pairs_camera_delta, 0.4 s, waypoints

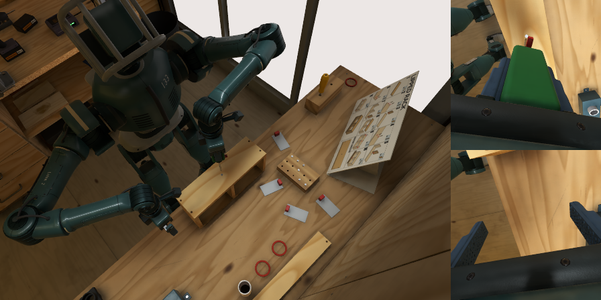R -207 231 984, 8 48 87, 69 61 -40, 110. L -28 3 942, 8 49 87, 23 84 -50, 42. Base. Camera 1147, -8 -48 -87

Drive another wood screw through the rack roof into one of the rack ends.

R: position x=+0 y=+0 z=+1 rotation rx=+0.6 ry=+0.2 rz=+0.0 | L: position x=+16 y=-2 z=-1 rotation rx=-0.3 ry=-1.4 rz=-2.6 grip=-10 | base forward=+0 left=+0 turn_left=+0.0
